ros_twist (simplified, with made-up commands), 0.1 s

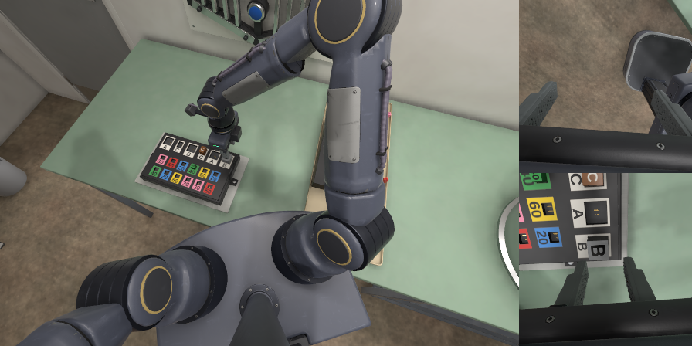R 405 -15 112, 0 0 -100, 86 -52 0, 41. L 171 461 356, 0 0 -100, 10 -99 0, 110. Base. Head -15 66. Camera 29 -14 744, 39 -11 -91, -26 -97 0

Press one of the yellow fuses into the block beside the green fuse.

right_twist: {linear: {x: 0.062, y: -0.233, z: -0.008}, angular: {x: 0.01, y: 0.04, z: 0.76}}
right_gripper: {position: 0.026}
left_twist: {linear: {x: 0.000, y: 0.000, z: 0.000}, angular: {x: 0.00, y: 0.00, z: 0.00}}
left_gripper: {position: 0.110}
cmd_vel: {linear: {x: 0.000, y: 0.000}, angular: {z: 0.00}}
head: {pan: 0.00, tilt: 0.00}
